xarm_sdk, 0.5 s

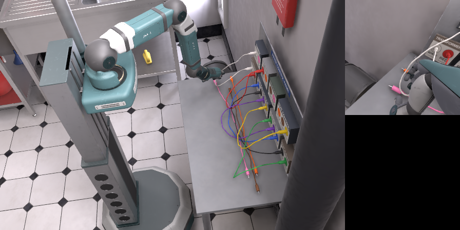R 491 341 43, -6 37 -93, 99 15 0, 27, tips 16 17 106, 16 76 108, 7 43 74. Camera 326 -975 1359, -4 64 -76, 99 -9 -13
arm.set_servo_cartesian([490.6, 340.8, 43.2, -180.0, -22.0, 98.6])
arm.set_gripper_position(243)
arm.move_thumb(15.8, 17.3, 106.4)
arm.move_index(16.1, 76.3, 107.6)
arm.move_middle(6.5, 43.3, 74.3)

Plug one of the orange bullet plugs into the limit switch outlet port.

arm.set_servo_cartesian([531.9, 327.6, 74.4, -180.0, -22.0, 95.3])
arm.set_gripper_position(162)
arm.move_thumb(16.2, 23.1, 106.4)
arm.move_index(16.8, 68.6, 107.7)
arm.move_middle(5.5, 43.3, 74.3)
